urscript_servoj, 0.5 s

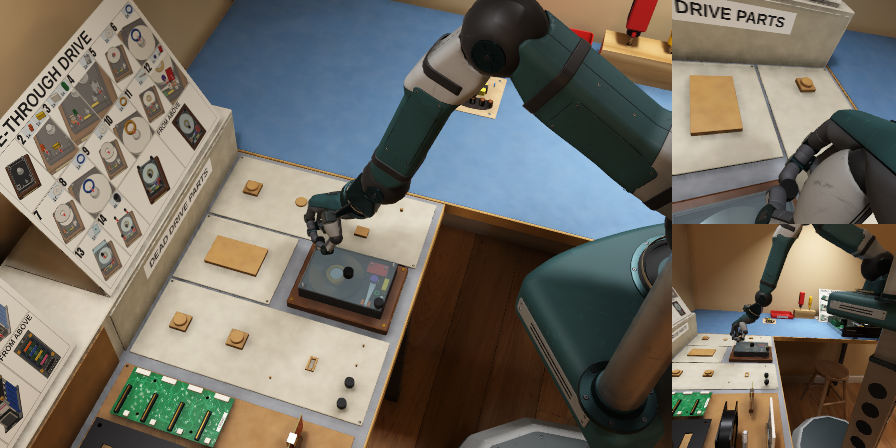R joints -41 55 108 -15 38, 448 383 42, -23 28 -93, 96 19 -18, 1, tips 21 35 106, 19 56 107, 7 45 63. Torso joints 740. Base. Camera -339 607 1145, 59 -19 -79, -31 -95 0
servoj([-0.7170, 0.9673, 1.8900, -0.2661, 0.6568])
rq_move(252)
set_thumb([0.021, 0.035, 0.106])
set_index([0.019, 0.056, 0.107])
set_middle([0.007, 0.045, 0.063])
set_torso([0.740])
set_base([0.000, 0.000, 0.0000])

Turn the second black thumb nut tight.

servoj([-0.7092, 0.9681, 1.9302, -0.3415, 0.7820])
rq_move(255)
set_thumb([0.020, 0.052, 0.095])
set_index([0.022, 0.041, 0.097])
